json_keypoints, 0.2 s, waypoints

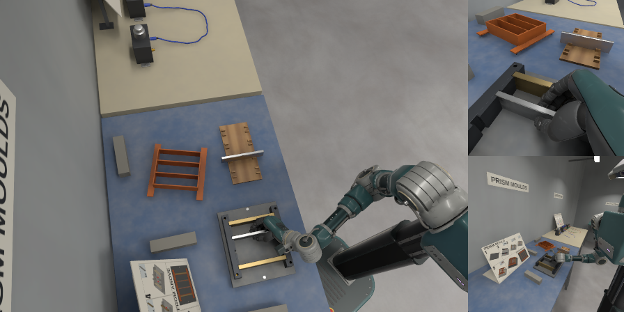R 336 -372 45, 50 -26 -83, -37 -93 7, 8, tips 16 34 124, 21 58 125, 4 56 125, -12 56 122, -27 59 109. Base. Camera 645 -264 1294, -32 -28 -91, -79 61 8
{"arm": {"points": [276.6, -340.3, 144.0, 341.4, -358.4, 43.6, 331.0, -384.7, 45.6], "thumb": [15.6, 33.7, 124.3], "index": [21.4, 57.7, 125.3], "middle": [4.1, 56.2, 125.4], "ring": [-12.4, 55.8, 121.7], "little": [-27.1, 59.0, 109.1]}, "base": [0.0, 0.0, 0.000]}

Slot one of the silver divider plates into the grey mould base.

{"arm": {"points": [276.2, -339.6, 143.3, 341.9, -355.5, 42.8, 329.5, -387.0, 45.3], "thumb": [15.6, 30.2, 124.3], "index": [21.5, 61.8, 125.3], "middle": [4.1, 61.2, 125.4], "ring": [-12.4, 61.2, 121.7], "little": [-27.1, 64.1, 109.0]}, "base": [0.2, 0.5, 0.000]}
